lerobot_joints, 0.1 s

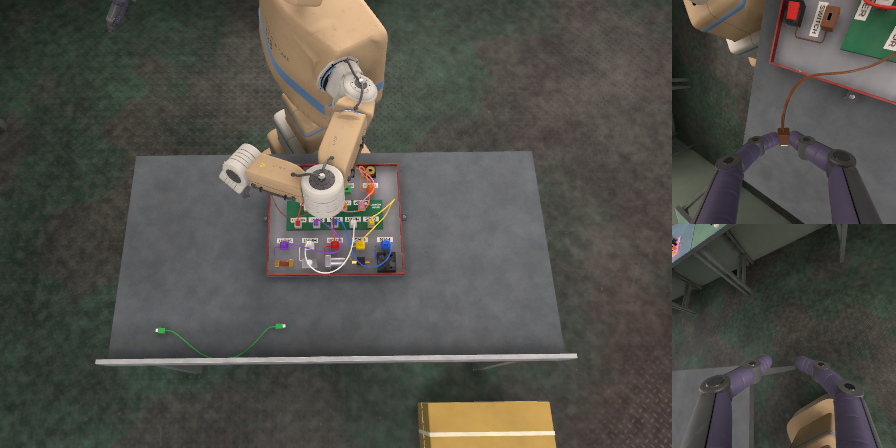R joints 137 58 -113 121 -73 -4 -77, 465 -350 284, 59 2 -80, -53 -74 -41, 27, tips 0 -22 146, 0 22 146. L joints 111 49 -109 113 -60 22 59, 360 215 146, -5 -40 -92, 16 90 -40, 7, tips 0 12 146, 0 -12 146. Torso joints 480. Base. Camera 417 872 1437, -17 -30 -94, -87 50 0
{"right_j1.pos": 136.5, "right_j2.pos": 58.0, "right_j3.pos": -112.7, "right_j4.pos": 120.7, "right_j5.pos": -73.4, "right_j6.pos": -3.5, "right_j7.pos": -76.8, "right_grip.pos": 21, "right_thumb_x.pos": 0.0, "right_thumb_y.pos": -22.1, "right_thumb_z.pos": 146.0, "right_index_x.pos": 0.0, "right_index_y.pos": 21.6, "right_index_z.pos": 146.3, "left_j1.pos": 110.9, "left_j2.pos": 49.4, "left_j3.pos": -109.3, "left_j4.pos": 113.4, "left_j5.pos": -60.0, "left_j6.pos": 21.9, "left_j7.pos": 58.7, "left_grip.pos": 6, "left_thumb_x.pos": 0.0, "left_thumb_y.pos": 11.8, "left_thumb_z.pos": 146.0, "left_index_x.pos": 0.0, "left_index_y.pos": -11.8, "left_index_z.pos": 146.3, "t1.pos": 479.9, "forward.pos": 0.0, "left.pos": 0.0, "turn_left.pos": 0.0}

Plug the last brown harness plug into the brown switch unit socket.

{"right_j1.pos": 136.5, "right_j2.pos": 57.9, "right_j3.pos": -112.7, "right_j4.pos": 120.7, "right_j5.pos": -73.4, "right_j6.pos": -3.5, "right_j7.pos": -76.8, "right_grip.pos": 22, "right_thumb_x.pos": 0.0, "right_thumb_y.pos": -22.0, "right_thumb_z.pos": 146.1, "right_index_x.pos": 0.0, "right_index_y.pos": 21.7, "right_index_z.pos": 146.2, "left_j1.pos": 111.9, "left_j2.pos": 51.2, "left_j3.pos": -108.0, "left_j4.pos": 112.1, "left_j5.pos": -63.0, "left_j6.pos": 29.5, "left_j7.pos": 64.3, "left_grip.pos": 0, "left_thumb_x.pos": 0.0, "left_thumb_y.pos": -15.7, "left_thumb_z.pos": 130.3, "left_index_x.pos": 0.0, "left_index_y.pos": 26.2, "left_index_z.pos": 121.4, "t1.pos": 479.9, "forward.pos": 0.1, "left.pos": -0.1, "turn_left.pos": 0.0}
